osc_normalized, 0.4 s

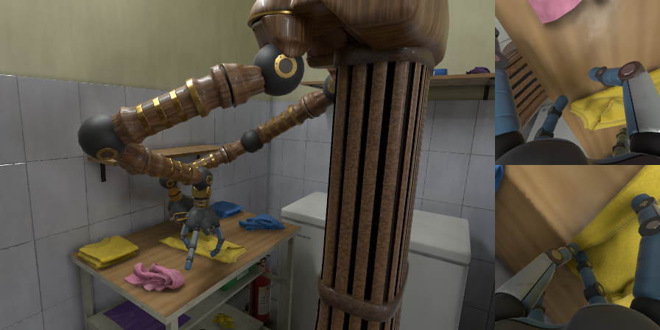R 712 -54 45, -1 -44 -90, 6 90 -44, 0, tips 0 -11 183, 115 0 177, 0 8 183, -116 0 177. L 437 146 76, -1 -1 -100, 91 42 -1, 60, tips 0 40 178, 145 0 159, 0 -40 179, -145 0 159. Base. Camera -284 890 592, 57 -81 -17, -82 -58 3

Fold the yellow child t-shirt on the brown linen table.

[0.003, 0.005, 0.020, 0.000, 0.000, 0.000, 1.00, 0.000, 0.000, 0.000, 0.000, 0.000, 0.000, 0.000, 0.000, 0.000, 0.000, 0.000, 0.000, 0.000, 0.000, 0.000, 0.000, 0.000, 0.000, 0.39, 0.000, 0.000, 0.000, 0.000, 0.000, 0.000, 0.000, 0.000, 0.000, 0.000, 0.000, 0.000, 0.000, 0.000, 0.000]
